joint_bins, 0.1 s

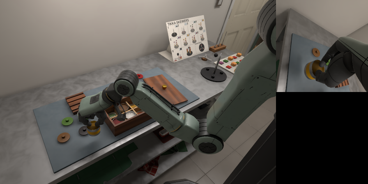R joints -5 3 121 4 -84 -20, 572 65 124, 11 -14 -98, 92 39 5, 2, tips 21 41 145, 22 73 148, 8 52 89, -13 49 79. Torso joints 736. Base. Camera 255 468 704, 24 -73 -64, -93 -35 5

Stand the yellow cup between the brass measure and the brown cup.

140 127 134 135 122 119 166 127 126 127 128 128 128 128 128 128 128 128 128 128 128 128 128
